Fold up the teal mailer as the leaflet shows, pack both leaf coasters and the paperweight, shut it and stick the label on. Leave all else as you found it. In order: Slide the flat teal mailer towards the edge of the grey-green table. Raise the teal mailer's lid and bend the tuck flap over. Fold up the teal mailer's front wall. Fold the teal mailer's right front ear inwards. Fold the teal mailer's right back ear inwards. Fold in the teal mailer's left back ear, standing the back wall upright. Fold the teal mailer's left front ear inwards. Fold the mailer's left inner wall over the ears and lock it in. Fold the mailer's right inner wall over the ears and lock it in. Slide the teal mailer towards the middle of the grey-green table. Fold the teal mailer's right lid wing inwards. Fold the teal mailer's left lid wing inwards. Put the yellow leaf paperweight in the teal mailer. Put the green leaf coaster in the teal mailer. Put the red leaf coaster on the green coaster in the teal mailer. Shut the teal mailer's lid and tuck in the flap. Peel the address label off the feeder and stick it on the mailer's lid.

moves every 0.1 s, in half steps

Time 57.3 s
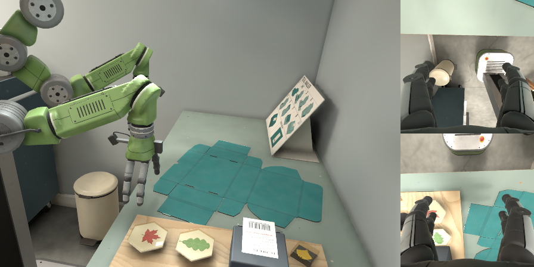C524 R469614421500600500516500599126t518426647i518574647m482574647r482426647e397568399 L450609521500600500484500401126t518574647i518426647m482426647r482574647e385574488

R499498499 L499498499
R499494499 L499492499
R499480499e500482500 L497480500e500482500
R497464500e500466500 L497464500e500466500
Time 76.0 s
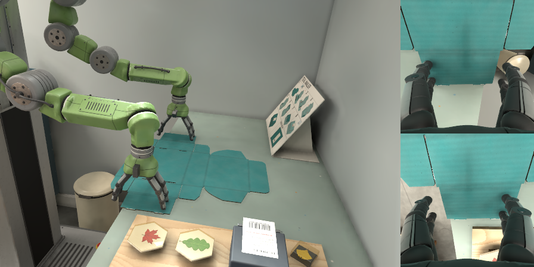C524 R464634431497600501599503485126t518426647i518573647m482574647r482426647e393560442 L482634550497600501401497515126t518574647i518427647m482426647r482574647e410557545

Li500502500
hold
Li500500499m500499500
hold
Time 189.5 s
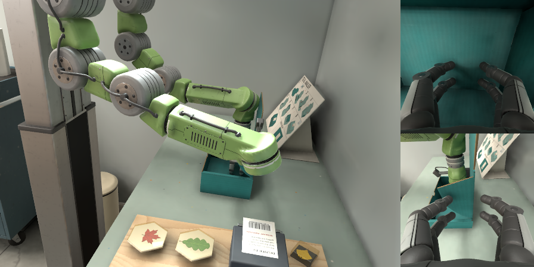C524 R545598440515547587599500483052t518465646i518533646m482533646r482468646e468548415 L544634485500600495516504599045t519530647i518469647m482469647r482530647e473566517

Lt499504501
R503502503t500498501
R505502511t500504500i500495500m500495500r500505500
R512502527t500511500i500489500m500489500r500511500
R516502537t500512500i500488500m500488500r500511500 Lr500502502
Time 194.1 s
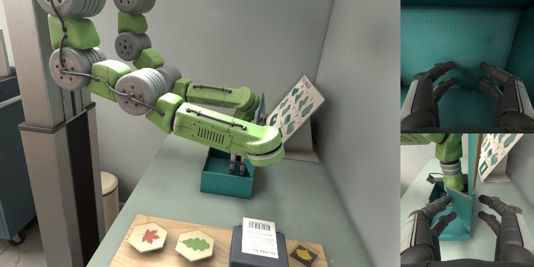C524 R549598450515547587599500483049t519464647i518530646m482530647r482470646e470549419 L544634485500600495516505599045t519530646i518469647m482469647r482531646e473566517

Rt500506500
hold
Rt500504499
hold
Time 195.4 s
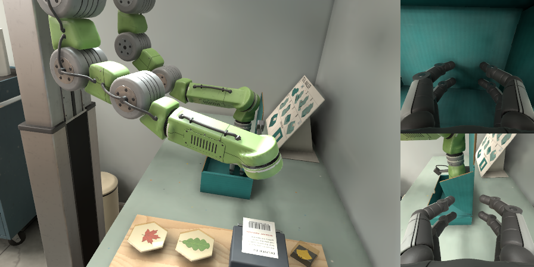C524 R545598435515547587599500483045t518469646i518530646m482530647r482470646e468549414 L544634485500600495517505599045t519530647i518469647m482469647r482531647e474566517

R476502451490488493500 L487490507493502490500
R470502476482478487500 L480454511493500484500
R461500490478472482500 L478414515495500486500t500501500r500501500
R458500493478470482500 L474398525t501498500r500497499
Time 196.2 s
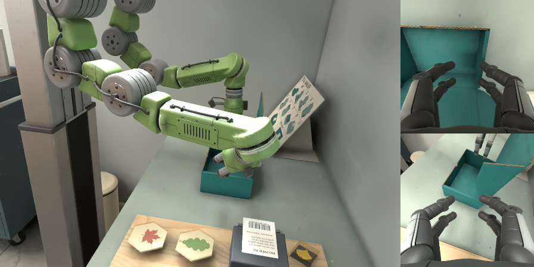C524 R531600428500568573595477522045t519470646i518531646m482530647r482470646e463548415 L538609499507600496516503599045t519531647i518469647m482469647r482530646e461562524

R480510519478472482500 L509496582499484517500
R482510522479472484500 L509490560491476517500
R481510523479472484500 L507488543487472518500
R479512522478472482500 L507488534485470519500
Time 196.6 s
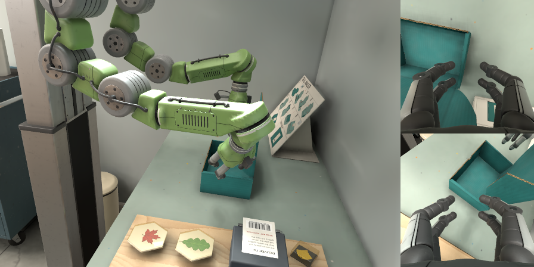C524 R528602431496578563586471541045t519470646i518531646m482530647r482470646e459551420 L540608510497599490501510600045t519531647i518469647m482469647r482530646e466558527

R479512522478472482500 L507488531484470518500e535480514
R481512523478472482500 L507488531484470518500e532482517
R482510522479472481500 L507490531484470518500
R482512522481474482500 L507488531485470516500
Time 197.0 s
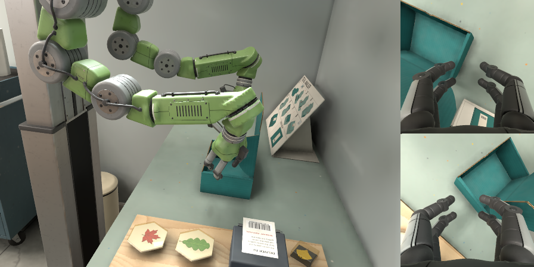C524 R524605436496588547569469565045t519470646i518531646m482530647r482470646e453555426 L542605517487596475474521594045t519531647i518469647m482469647r482530646e473553530

R481512523479474484500 L506490533485470516500
R478512523478472482500 L506488533484470518500
R479512522478472482500 L507488531484470518500
R484512526478472482500 L510488529484470515500
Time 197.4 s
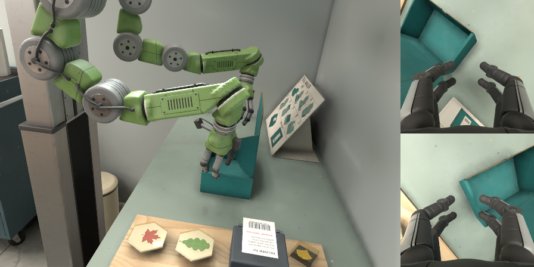C524 R520608440500595531551473582045t519470646i518531646m482530647r482470646e445559430 L544602523482590461452527583045t519531647i518469647m482469647r482530646e479548535

R493512539481472482500 L513492523484470515500
R505512553481474482500 L518494516484470515500
R517514569478474482500 L524494511484470515500
R526514580478472482500 L525496509484468515500
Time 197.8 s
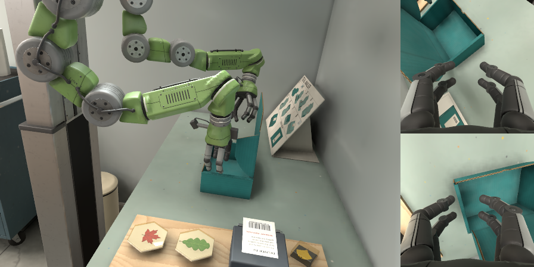C524 R523611452507598517531482593045t519470646i518531646m482530647r482470646e442563433 L549601526482582446432529567045t519531647i518469647m482469647r482530646e484544540

R528512583479472481500 L525496509484468515500
R526510574482476481500 L525494509484468515500
R514504547489486488500e508504512 L525494509484470515500e522500523
L524494508484470515500
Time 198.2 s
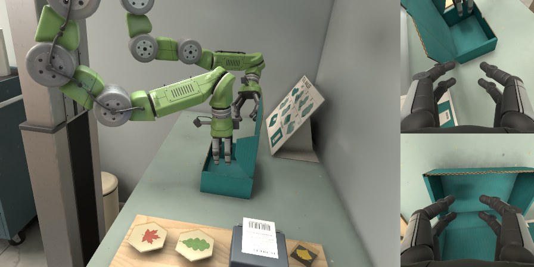C524 R528613465515599507516491598045t519470646i518531646m482530647r482470646e446565437 L555600528486573433415526546045t519531647i518469647m482469647r482530646e490542545

L522494506485468514500
L522494506485468514500
L522496506484468515500
R499500499 L524494508484468515500
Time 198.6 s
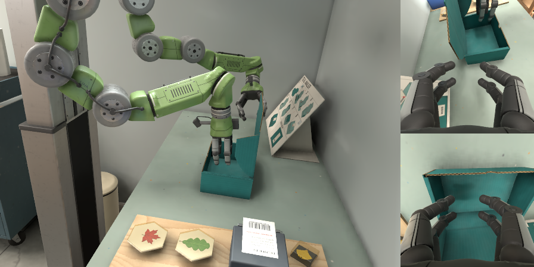C524 R528613464515599507516490598045t519470646i518531646m482530647r482470646e445565437 L560599529495564423405520523045t519531647i518469647m482469647r482530646e493542549

L524494508484468515500
L521494508487472512500
L511496503493482507500
Le494534500
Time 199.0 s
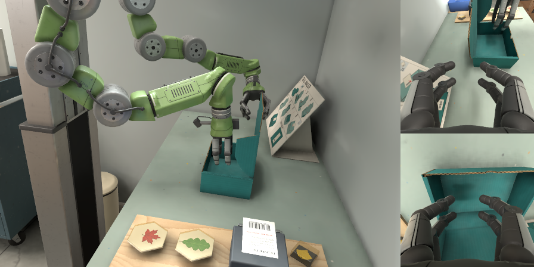C524 R528613465515599507516490598045t519470646i518531646m482530647r482470646e445565437 L564598531503557418401513505045t519531647i518469647m482469647r482530646e494541552

L497498497
hold
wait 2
R496498498 L496498498
R492498497 L494496497
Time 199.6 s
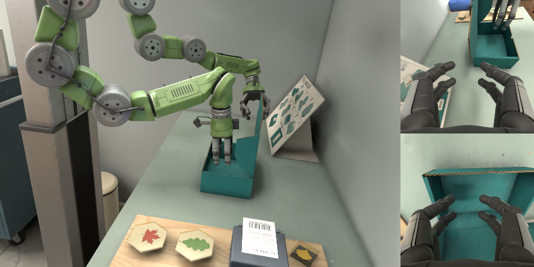C524 R528613465515599507516490598045t519470646i518531646m482530647r482470646e445565437 L564598531504557418401514505045t519531647i518469647m482469647r482530646e494541552

hold
hold
R499498499
hold
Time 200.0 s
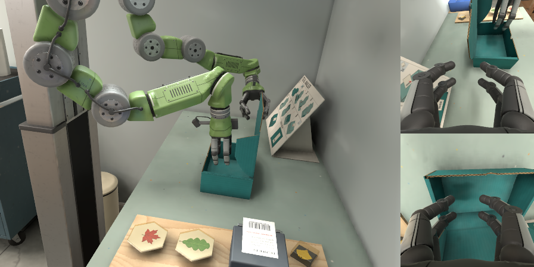C524 R527613464515599507516490598045t519470646i518531646m482530647r482470646e445565437 L564598531504557418401514505045t519531647i518469647m482469647r482530646e493541552

R506504500e506488500 L502498496499498501500t500502500i500498500m500498500r500503500
R527528505 L516498485494490505500
R546556509 L532498476491482508500i500498500m500498500r500502500
R549576506 L539502469488478511500
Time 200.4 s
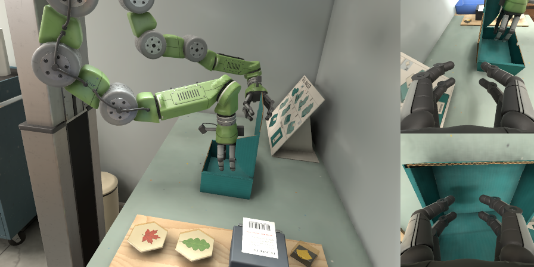C524 R532619466515599507516490598045t519470646i518531646m482530647r482470646e450564438 L568598528507555416401510498049t519532647i518468647m482468647r482533646e495541552

R542580499501500501500 L542498469488478511500
R528572495501500504500 L538498464488478511500
R517558495500500508500 L530496459488478508500
R509540497500500514500 L508496444493484504500
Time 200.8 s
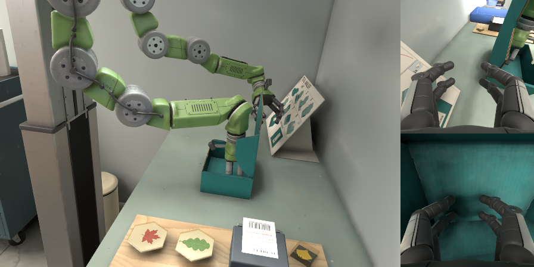C524 R540634465510599507516491598044t519471646i518531646m482530647r482470646e459565440 L577598521516548414402501483049t519533647i518467647m482467647r482533646e498542549

R503528497499500520500 L482496440497494503500
R497526497500500514500t499498502 L460500466499512501500
Rt499497502 L452502496499526501500
Rt499495502r500498502 L452504501500532500500
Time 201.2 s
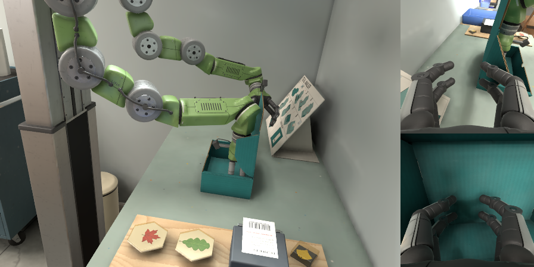C524 R541635465501600505517495598042t519473645i518531646m482530647r482471645e466562442 L568598514508547412400499491048t519532646i518467647m482467647r482532646e494543546

L458500493500534500500t500502500
Rt498494503r500497502 L461498482500532500500
Rr500497503 L464498473500528500500
Rt498494503 L464500465500522500500t499506501
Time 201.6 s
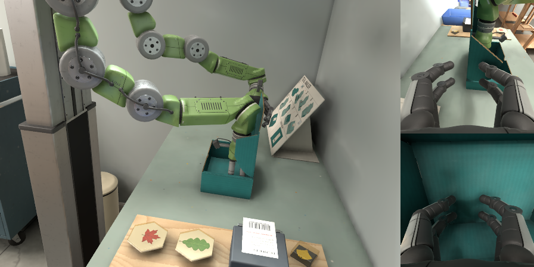C524 R541634465501600504517495598043t519471646i518531646m482530647r482470646e466562442 L560597510489547412401500512045t519528645i518467647m482467647r482533646e498540546

Rt498494502 L470500465500516500500t499508502
Rt499493502 L482500475
L495500489t500505501
hold
Rt499493502r500497502
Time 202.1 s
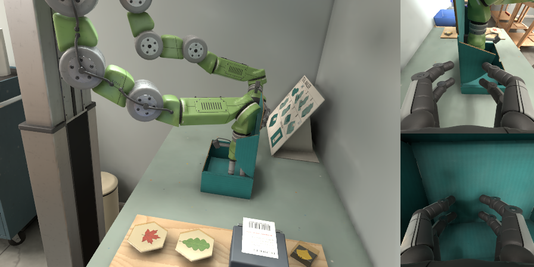C524 R541634466501600504517495598044t518471647i518531646m482530647r482470646e466562442 L556597507485547413401500517052t518535647i518467647m482467647r482533646e497540543

Lt501502500
R493526496t499493502 L502500493t501498500i500504500m500503500r500497500
Rt499492502 L501500477t501491500i500509500m500509500r500491500e492516488
Re493512496 L501500463t500488500i500512500m500512500r500488500e486526483
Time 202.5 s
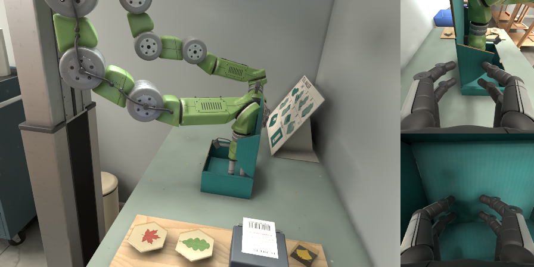C524 R541634466501600504518495598044t518470647i518531646m482530647r482469647e466563442 L556597506485547413401500517047t518533647i518471647m482470647r482530646e496541542

L504500458t500487499i500512500m500512500r500488500
L507500461t500486499i500500499m500511500r500489500
L504502466t500488499i500498499m500505500r500495500
Rt500492501 L501502475t500499500i500500499m500502500
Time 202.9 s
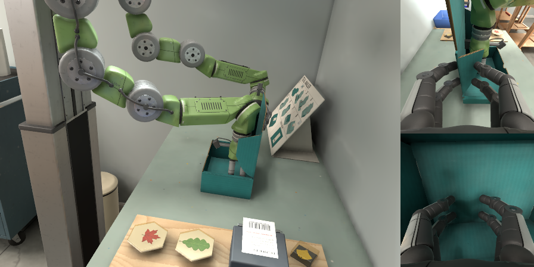C524 R541634466501600505518495598044t518470647i518531646m482530647r482469647e466563442 L557597498485547413402500517026t518518647i518476646m482480647r482517647e495544539

L502500485t500493497i500518495m500517493r500487495
Lt500485493i500532488m500530485r500474487
Lt500477488i500535482m500535479r500469481
Rr500498502 Lt500481490i500525487m500529483r500478486
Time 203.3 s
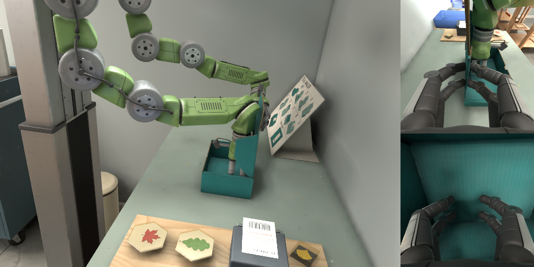C524 R541634466502600505518495598045t518470646i518531646m482530647r482470646e466563442 L557598496485547413401500517001t518509642i518492642m482491643r482506642e495544538

Rt500492502 Lt500490495i500519490m500523487r500479488
Lt500492496i500517492m500521489r500481489
Rt500491502 L500498500t500493497i500515493m500520490r500482491
Lt500494497m500519490r500483491
Li500514493m500518491r500484491
Lt500495498i500513494m500517492r500485492
L500500497i500512494m500516492
hold
Lt500495498
hold
Lt500496499i500510496m500513494r500488494
Lt500499500i500504499m500505498r500495498
Lt500501500i500499500m500499500r500501500
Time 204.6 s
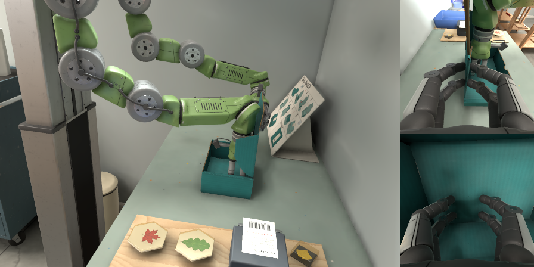C524 R541634466502600504518495598045t518470646i518531646m482530647r482469646e466563442 L557598496485547413401500517004t518510644i518491643m482490644r482506643e495544538

Lm500499500r500501500
Lt500502500i500499500m500499500r500502500
Lt500502500i500499500m500499500r500502500
Lt500505500i500495500m500494500r500507501
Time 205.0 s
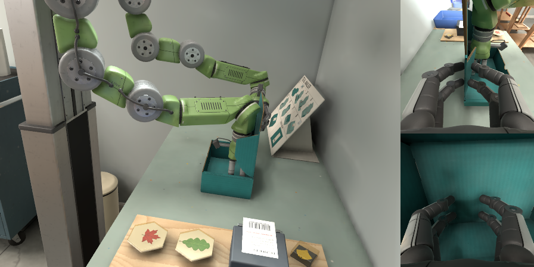C524 R541634466502600504518495598045t518470647i518531646m482530647r482469646e466563442 L557598496485547413401500517011t518514644i518488644m482487645r482509643e495544538

Lt500515502i500485502m500485501r500516503
Rt500492501 Lt500524502i500476502m500478501r500522503
Lt500530500i500477502m500479501r500524502
Lt500531498i500480501m500480501r500523501
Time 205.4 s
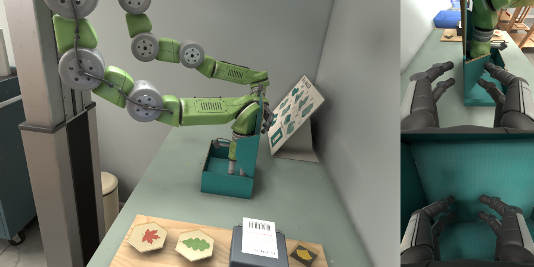C524 R541634466502600505518495598045t518470646i518531646m482530647r482469646e466563442 L557598496485547413401500517056t518539646i518467646m482467646r482530646e495544538

Lt501530497i500482501m500482501r500521501
Lt501527496i500482500m500482500r500520500
Lt500509500i500486500m500486500r500514500
Rr500498503 Lt500493503r500508500
